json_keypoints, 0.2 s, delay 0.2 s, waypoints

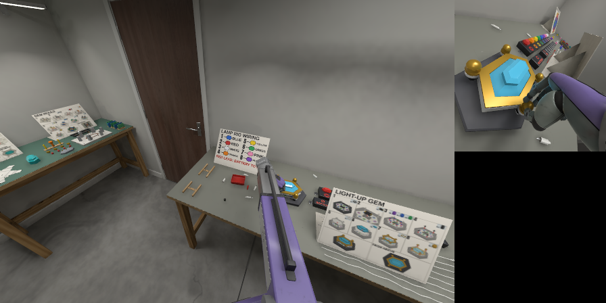R 624 -299 944, 1 0 -100, -48 -88 -1, 9, tips 11 36 119, 25 58 121, 0 63 122, -8 29 66, -17 31 57. Base. Camera 44 152 1703, 80 -17 -57, -21 -98 0
{"arm": {"points": [622.0, -298.3, 1063.6, 630.7, -285.8, 943.6, 616.7, -311.4, 943.5], "thumb": [11.0, 36.3, 119.4], "index": [24.6, 57.9, 121.1], "middle": [0.0, 63.1, 121.5], "ring": [-7.9, 28.5, 65.5], "little": [-16.8, 31.1, 56.9]}, "base": [0.0, 0.0, 0.000]}

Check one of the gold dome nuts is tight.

{"arm": {"points": [619.7, -297.7, 1060.2, 627.9, -291.7, 940.2, 611.5, -303.2, 940.2], "thumb": [23.0, 64.7, 104.5], "index": [21.3, 47.1, 116.7], "middle": [5.0, 44.1, 112.5], "ring": [-7.8, 28.4, 62.9], "little": [-16.6, 31.3, 57.5]}, "base": [-0.2, 0.2, 0.000]}
